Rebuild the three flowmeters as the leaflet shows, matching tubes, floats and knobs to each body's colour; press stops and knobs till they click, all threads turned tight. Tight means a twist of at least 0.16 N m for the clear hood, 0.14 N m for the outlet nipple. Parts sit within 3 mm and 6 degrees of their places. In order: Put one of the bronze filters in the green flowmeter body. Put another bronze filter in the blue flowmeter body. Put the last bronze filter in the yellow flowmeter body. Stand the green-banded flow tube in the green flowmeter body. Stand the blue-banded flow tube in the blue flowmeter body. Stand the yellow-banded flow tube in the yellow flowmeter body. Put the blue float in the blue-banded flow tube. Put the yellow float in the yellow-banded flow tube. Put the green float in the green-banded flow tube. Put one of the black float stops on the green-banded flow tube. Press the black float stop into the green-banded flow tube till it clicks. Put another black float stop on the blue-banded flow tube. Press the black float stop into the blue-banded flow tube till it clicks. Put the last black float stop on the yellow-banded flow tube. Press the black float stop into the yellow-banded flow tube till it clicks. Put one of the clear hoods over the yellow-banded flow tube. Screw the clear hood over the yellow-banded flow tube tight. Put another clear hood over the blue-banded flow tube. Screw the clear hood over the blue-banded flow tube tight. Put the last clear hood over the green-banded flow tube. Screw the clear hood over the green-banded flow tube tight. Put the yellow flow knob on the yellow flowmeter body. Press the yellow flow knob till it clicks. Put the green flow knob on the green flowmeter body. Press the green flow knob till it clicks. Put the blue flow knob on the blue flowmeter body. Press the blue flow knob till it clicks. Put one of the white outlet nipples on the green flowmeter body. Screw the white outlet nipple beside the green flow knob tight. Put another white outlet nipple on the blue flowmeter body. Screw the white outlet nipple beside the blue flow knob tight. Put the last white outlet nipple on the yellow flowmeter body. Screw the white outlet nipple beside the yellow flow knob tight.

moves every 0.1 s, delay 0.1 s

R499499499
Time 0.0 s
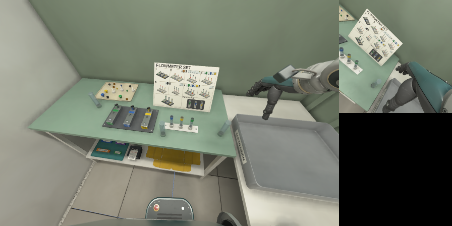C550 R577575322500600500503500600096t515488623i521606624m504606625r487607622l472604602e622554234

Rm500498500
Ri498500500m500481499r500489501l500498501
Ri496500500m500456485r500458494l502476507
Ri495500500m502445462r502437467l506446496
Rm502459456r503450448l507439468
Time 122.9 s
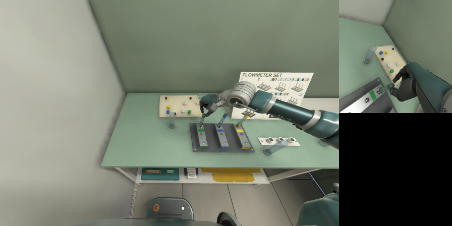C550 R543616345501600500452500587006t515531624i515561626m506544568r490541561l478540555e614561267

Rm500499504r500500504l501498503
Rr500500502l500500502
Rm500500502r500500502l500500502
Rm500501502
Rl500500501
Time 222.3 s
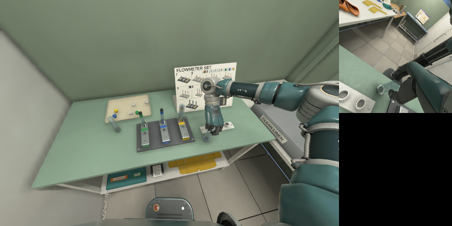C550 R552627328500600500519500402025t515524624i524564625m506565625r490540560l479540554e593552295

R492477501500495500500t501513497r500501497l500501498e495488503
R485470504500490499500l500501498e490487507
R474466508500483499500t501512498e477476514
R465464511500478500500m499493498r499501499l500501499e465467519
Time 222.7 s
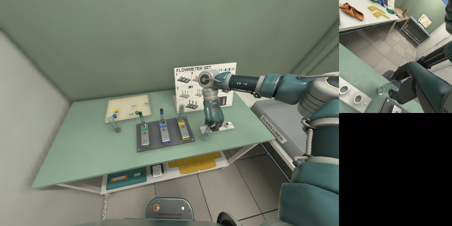C550 R548617329500600500528500404025t515525624i524564625m507565625r491541557l478541552e591547297

R459464513500474500500e457462519
R458465514500471499500e452462516
R457467514500469499500r500502499e448462512
R456468515500468499500e449467508
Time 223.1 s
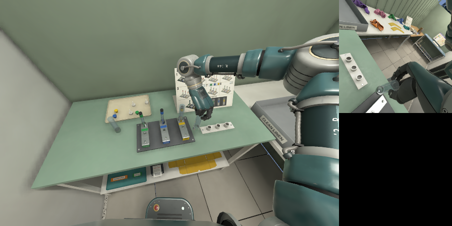C550 R532603335500600500562500422025t515525625i524564625m506565625r490542556l478542551e575532304

R455469515500468500500e450470504
R455470515500468500500e452473501
R454471515500468500500e456480500
R454472515500469500500e460488500
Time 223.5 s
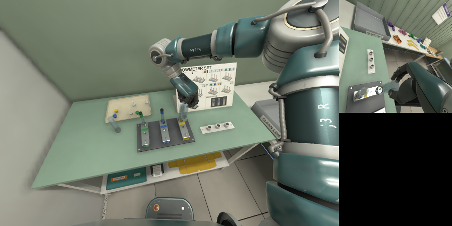C550 R514590342500600500591500458025t515525625i524564625m506565625r490543556l478542551e554519306

R454475515500471500500
R456477515501475500500t501514497i499493498m500493497
R460483513501480500500t501516496i499492498m500492497
R465490511501484500500e476511505
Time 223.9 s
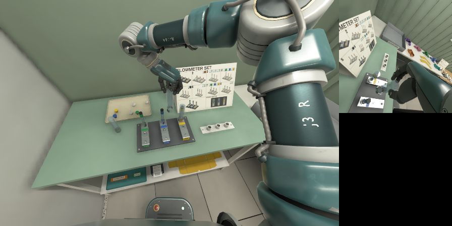C550 R496580349500600500600500495024t515525625i524563625m506565625r490543556l478542551e539515305

R475501507500489500500e486520509
R485510504500493500500e494522510
R494512502e500518508
R498509500501499500500e502513506
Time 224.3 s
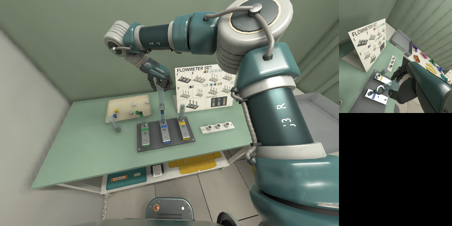C550 R487581352501600500600499510024t515525624i524563625m506565625r490543556l478542551e532520308

R500504498e502507503
hold
hold
hold
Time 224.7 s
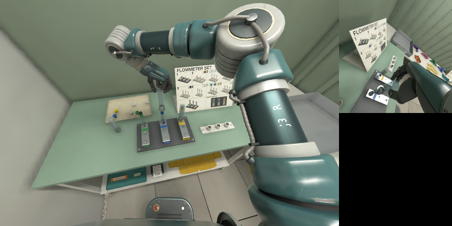C550 R487583352501600501600499510024t515525624i524563625m506565625r490543556l478542551e532524310

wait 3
R500501501
R500502502499500501500
R500503502
R500502502499500501500
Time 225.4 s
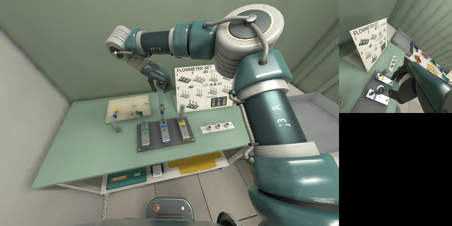C550 R487584353500600500600500510024t515525624i524563625m506565625r490543556l478542551e532524310

R500504501
R500507499
R500513498
R499518499
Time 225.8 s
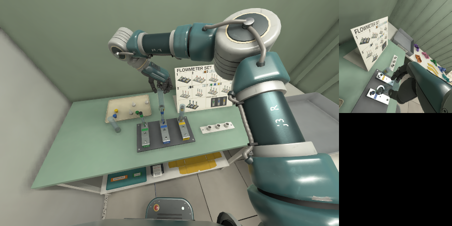C550 R487586353499600499599501510024t515525624i524563625m506565625r490543556l478542551e533525310

R499524499
R499528499
R500529499
R499528499e500521506
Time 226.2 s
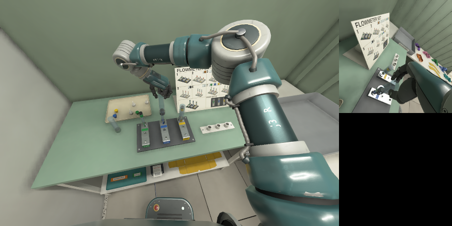C550 R487595353499600499600501510024t515525624i524563625m506565625r490543556l478542551e532530312

R499523499
R499518499
R500512499
R500508498e502510502
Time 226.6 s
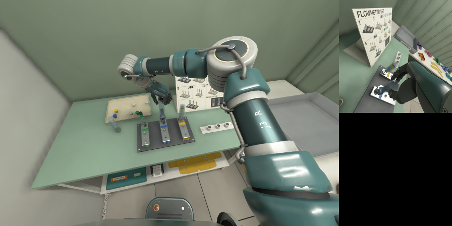C550 R487605353499600499600501510024t515525624i524563625m506565625r490543556l478542551e532537314

Re502509502
hold
hold
hold
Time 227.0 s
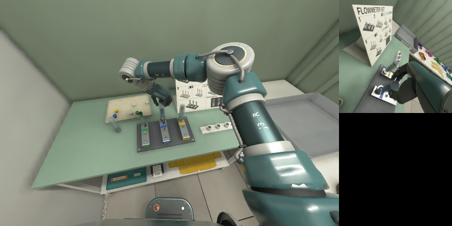C550 R487607353499600499600501510024t515525624i524563625m506565625r490543556l478542551e533540314

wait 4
R499500499
R499501498
R499502497
R500502497
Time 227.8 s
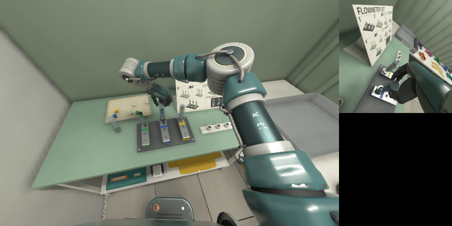C550 R487608353499600499600501510024t515525624i524563625m506565625r490543556l478542551e533540314

R500502498
R500503498
R499504499
R499505499
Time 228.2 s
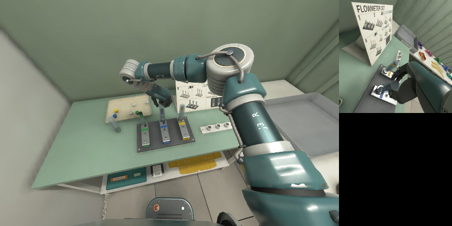C550 R487609353499600499600501510024t515525624i524563625m506565625r490543556l478542551e533540315

R499505499
R500505499
R500504499
R500504499
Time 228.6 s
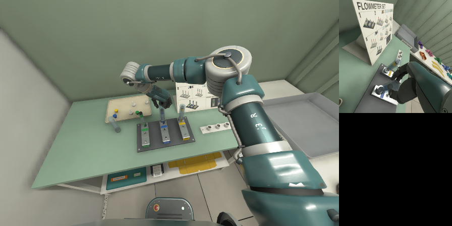C550 R487611353499600499599501510024t515525624i524563625m506565625r490543556l478542551e533541315

R499505499
R499505499
R499505499
R500504498
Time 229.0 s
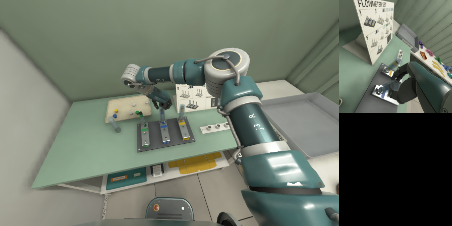C550 R487613353499600499600501510024t515525624i524563625m506565625r490543556l478542551e533543315

R500504498
hold
R499501499
hold
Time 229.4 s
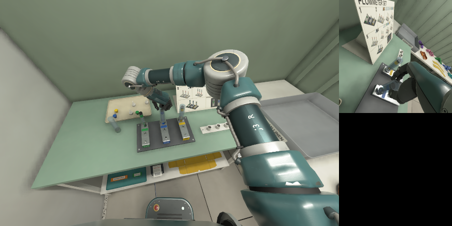C550 R488615353499600499600501510024t515525624i524563625m506565625r490543556l478542551e533544315

R499500499
hold
R498500498500504500500t501515496i498492497e499509501
R497500498500512499500e494519502
R497500498500530499500
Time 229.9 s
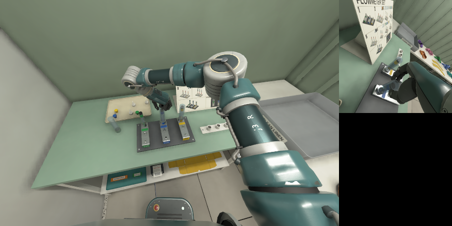C550 R487615353499600499600501506024t515525624i524563625m506565625r490543556l478542551e532545315

R497500498500546499500e478516499
R497500498500555500500e477505497
R497499498500558500500i498491497m500490496e479503498
R497499498500558500500
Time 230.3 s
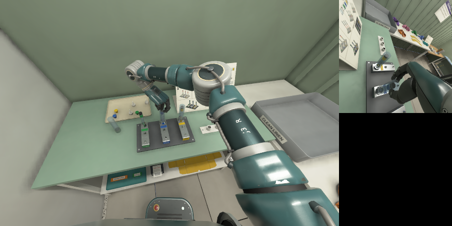C550 R487615353500600499584500445024t515526624i524564625m506566625r490543556l478542551e526550315

R496499499500558500500
R497499499500558500500t501512497i498489497e517517503
R497499499501558500500
R497499499500558500500
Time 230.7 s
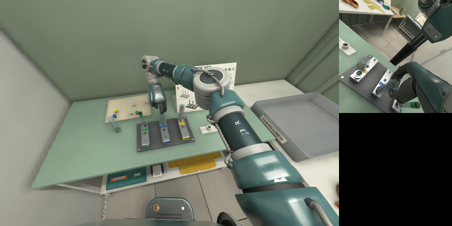C550 R487615352500600499517499401024t516526624i523565626m506566625r490543556l478542551e527555316

R497499500500558500500
R497499500500558501500
R497499500501559501500t498513497
R497499500501559500500
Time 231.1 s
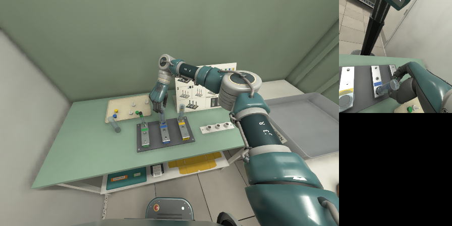C550 R487615352501600499441500420024t517525624i523565626m506565625r490543556l478542551e547557316

R498499501501558500500t498510498i499492498m500494498
R498499501501556501500t500504499i500498499m500498499
R498499501501553501500t501500500i500501500m500501500
R499499500500537502500t501500500i500502500m500502500
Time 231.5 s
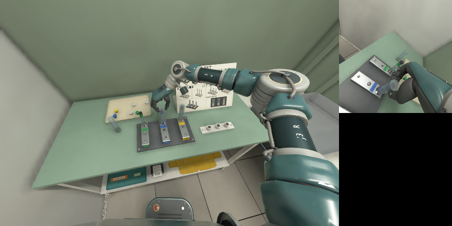C550 R486615353501600499401501486026t517524624i524564625m506565625r490543556l478542551e569553310

R499498499500517502500t500499500i500503500m500503500
Rt500499499i500503500m500503500
Rt500495499i500507500m500507500r500499501l500499501
Rt499495500i500507500r500499502l500500503
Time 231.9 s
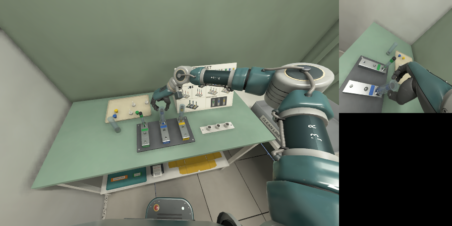C550 R486615352499600499401499511032t517522624i524568625m506568625r490543556l478542551e575547307

Rt499497500m500505500r500498506l500499504
Rt499500500r500499504
R500500499500500499500r500499507l501498505
Rt499501500r500499505l501498503
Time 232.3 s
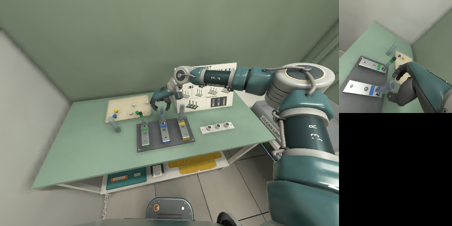C550 R486615352499600499401499510041t516518624i524574625m506574625r490541561l478541555e575547307

Rr500499503l501499503
Rr500500502
Rr500500501l500500501
R499500499500492500500l500500501
R499500499500473500500
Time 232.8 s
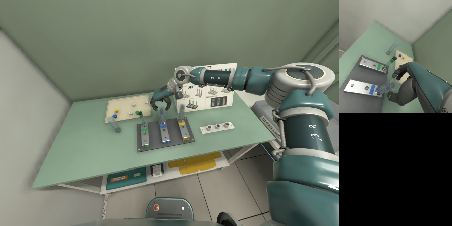C550 R487615352500600499401500510040t515519624i524574625m506575625r490540566l479539559e575547307

R499500499500456500500
R498499499500448501500
R498499499500446501500
R498499499500445500500
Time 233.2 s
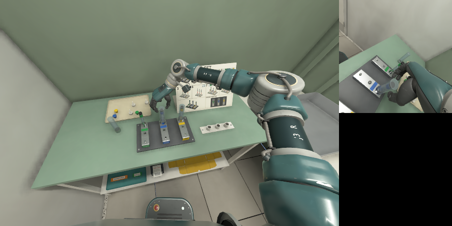C550 R487615352500600499408500460040t515519624i524574625m506575625r490540566l479539560e566555311

R499499499500445500500
R499500498500445500500
R499500498500445500500
R499500498501445499500
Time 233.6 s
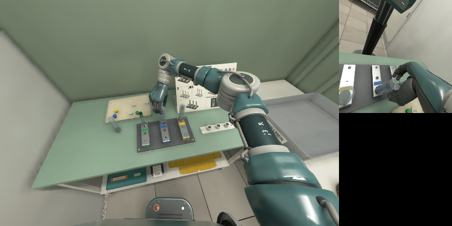C550 R487615352499600499463499407040t515519624i524574625m506575625r490540566l479539560e544558316

R499499499501446499500
R500499499501446499500
R500499499501445499500e475480496
R501499499501445499500
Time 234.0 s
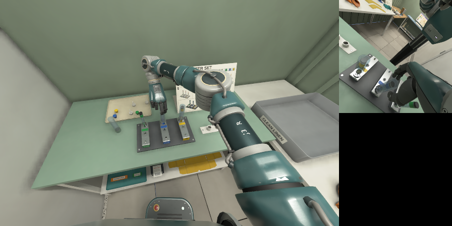C550 R487615352498600499538499407040t515519624i524574625m506575625r490540566l479539560e527555315

R501499498500446499500e500492500
R500500498500446500500e513501502
R500500499500446500500e520506503
R499499499501446500500e521489501
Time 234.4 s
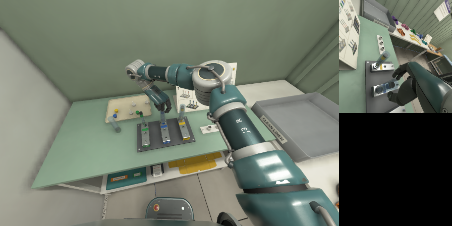C550 R487615352500600499592500461040t515519624i524574625m506575625r490540566l479539560e528550315

R499499499501446500500e520474499
R500499499500446500500
R500500498499446500500t500503500i500496500m500497500
R501500498500446501500t500504500i500495500m500495500
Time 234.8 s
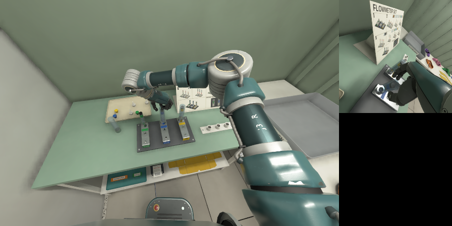C550 R487615353500600499593500536040t515519624i524574625m506575625r490540566l479539560e537543315

R500501499500450501500t500504500i500495500
R500502498500463500500t500503500i500495500m500495500
R499504498500478500500t500503500i500495500m500496500
R498503499500490500500t500503500i500495500m500496500
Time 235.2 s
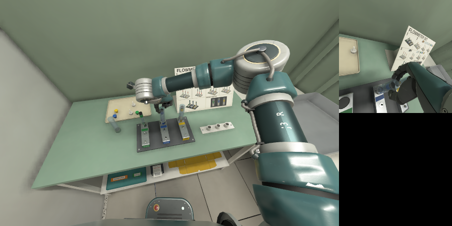C550 R487616352500600499549501587031t515523624i524569625m506569625r490540566l479539560e550538313

Rt500504500i500499500m500495500
Rt500499500m500498500
Rt500504499i500496499m500499499
R499500499500507500500t501511498i499493498m500496498r500500497l500500498
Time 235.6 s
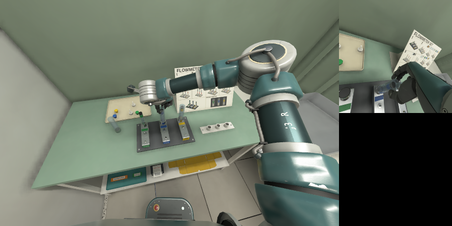C550 R487616352500600499541501591027t515524624i524567626m506566626r490540566l479539560e552538313

R499500499500527500500t501516496i499491497m500494497l501500497
R499500499500546500500r500500497e464510506
R498500499500555499500t502516496i499491498m499493498r500500497l501501497
R499499499500556499500t504515496r500500497
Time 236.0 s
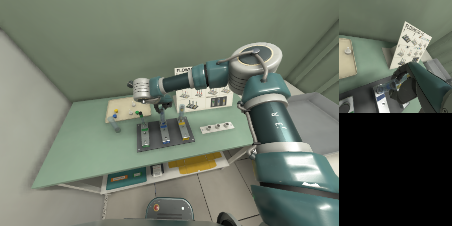C550 R487616352499600499569501572025t514526624i524565625m507565624r490540563l479539557e545540314

R498499500501556499500r500500497l500500498e467525503
R498499500501556499500r500500497l500500498e474536502
R499499499500556499500e475526500
R499500499500557500500m500492497r500501497l500501498e475509498
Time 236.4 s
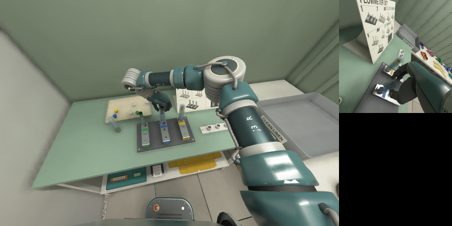C550 R487616353500600500600500501024t514526624i524566626m506566625r490540560l479540554e532550316

R499499500500557500500e476500498
R499499500500557500500e484503498
R499499500500556500500t504514497i498490497r499501499l500501499
R499499500501556500500e511517503
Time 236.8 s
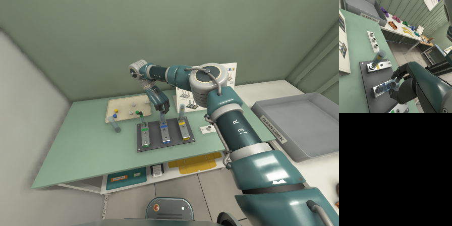C550 R487616352500600499571499429024t515526624i524566626m506566625r490541557l479541552e524552315

R499499500501556500500
R500499500500557500500t502513497r500502499
R500499500500557500500
R500499499500557500500
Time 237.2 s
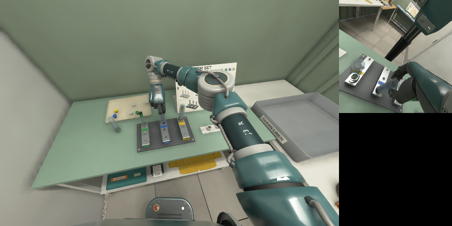C550 R487617352501600499500499400024t517527624i524567626m506565625r490542556l478542551e533557316

R500499499501557500500
R500499499501557500500
R500498499501557501500
R499499499501557501500t500509498i499493499m500496499
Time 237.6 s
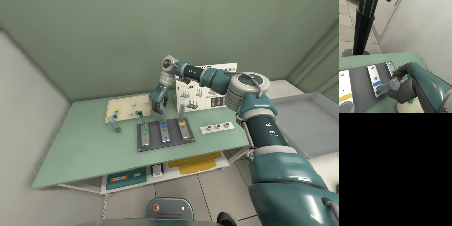C550 R487617352501600499428500430024t516526624i524566626m506565625r490543556l478542551e556557314

R499499499500557501500t500502500i500499500m500499500
R499499498500551501500t501500500i500501500m500501500
R499499498500531501500t501499500i500502500m500501500e516479491
Rt501499500i500502500m500502500
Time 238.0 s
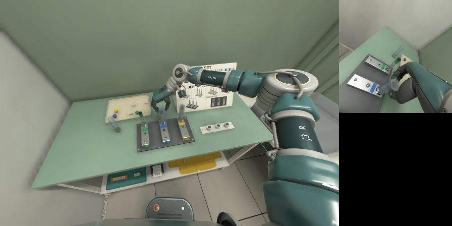C550 R487616352500600499400500500027t515524625i524567626m506566625r490543556l478542551e574550308

Rt501498500i500503500m500502500
Rt500494500i500507500m500507500r500499502l500499502
Rt500494500r500496503l500499504
Rt499497500r500499505l500499503
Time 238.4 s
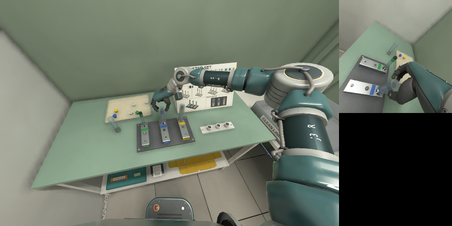C550 R487616352500600498401500510034t516521625i524571626m506570625r490543556l478541552e575547307

R499499499501496500500t499500500r500499503l501498503
R499499500501478500500r500500502l501498503
R499500500500459500500t500501500r500501504l501499503
R499500500500449500500r500501504
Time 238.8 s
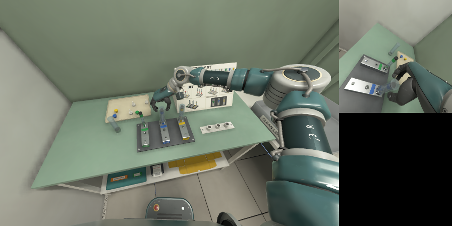C550 R487616353500600500400500498041t515518625i524575626m506574625r490541561l479539556e574550308

R498500499500446500500l500500502
R498499498500445500500r500500502
R498499498500445500500r500499501l500500501
R499499499500445500500
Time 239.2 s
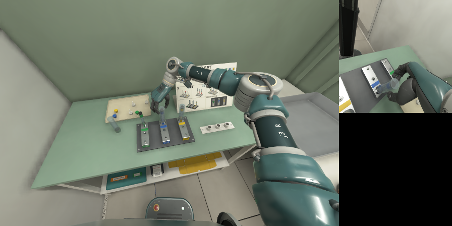C550 R487616352500600500428499431040t515519625i524575626m506574625r490541565l478539559e557557314

R499499499500445499500r500499501
R499499498500445499500
R499499498501446499500
R500499499501446499500
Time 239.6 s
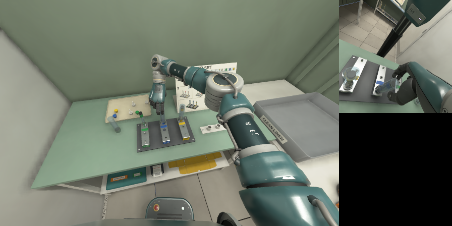C550 R487616352499600499497499400040t515519625i524575626m506574625r490540566l478539559e534558316

R500499499501445499500
R500499499501445499500
R501499499501445499500e500488499
R501500499500446499500e509497501
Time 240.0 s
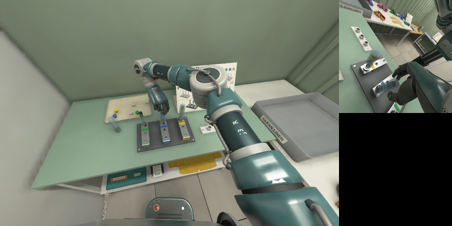C550 R487616352499600499568500426040t515519625i524575626m506574625r490540566l478539559e525552315

R500500499500446500500e518501502
R499499499501446500500
R499499499501446500500e521470498
R500499499500446500500e521462496
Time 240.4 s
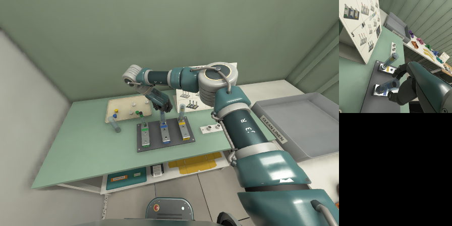C550 R487616352500600499600500495040t515519625i524575626m506574625r490540566l478539559e531550316

R501499498499446500500t500503500i499495500m501497500
R501500498499446500500t500506500i499493500m501495500
R500499499500449501500i500493500m500495500
R499500498500461501500t500505500i500493500m500495500
